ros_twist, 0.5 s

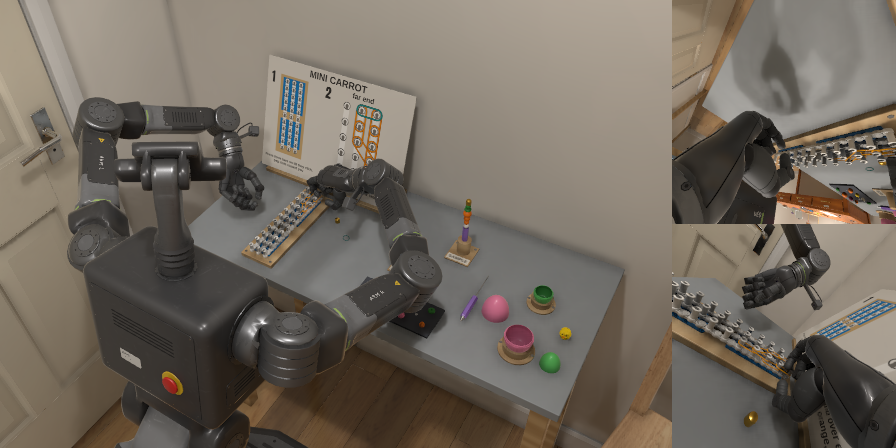R 595 80 26, 2 40 -92, 3 92 40, 7, tips 18 32 106, 18 64 107, 6 43 74, -10 40 66, -22 40 59. L 479 187 61, -25 -93 -28, 38 -36 85, 1, tips 18 -35 106, 18 -59 108, 6 -43 74, -10 -40 66, -22 -39 59. Base. Camera -419 -680 1132, 59 42 -69, 54 -84 -5

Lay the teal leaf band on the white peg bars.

right_twist: {linear: {x: 0.000, y: 0.008, z: 0.002}, angular: {x: -0.07, y: 0.01, z: 0.00}}
right_gripper: {position: 0.007}
right_thumb: {thumb_x: 0.000, thumb_y: 0.000, thumb_z: 0.000}
right_index: {index_x: 0.000, index_y: -0.002, index_z: 0.000}
right_middle: {middle_x: 0.000, middle_y: 0.000, middle_z: 0.000}
right_ring: {ring_x: 0.000, ring_y: 0.000, ring_z: 0.000}
right_little: {little_x: -0.001, little_y: -0.002, little_z: 0.002}
left_twist: {linear: {x: 0.000, y: 0.000, z: 0.000}, angular: {x: 0.00, y: 0.00, z: 0.00}}
left_gripper: {position: 0.001}
left_thumb: {thumb_x: 0.000, thumb_y: 0.000, thumb_z: 0.000}
left_index: {index_x: 0.000, index_y: 0.000, index_z: 0.000}
left_middle: {middle_x: 0.000, middle_y: 0.000, middle_z: 0.000}
left_ring: {ring_x: 0.000, ring_y: 0.000, ring_z: 0.000}
left_little: {little_x: 0.000, little_y: 0.000, little_z: 0.000}
cmd_vel: {linear: {x: 0.000, y: 0.000}, angular: {z: 0.000}}
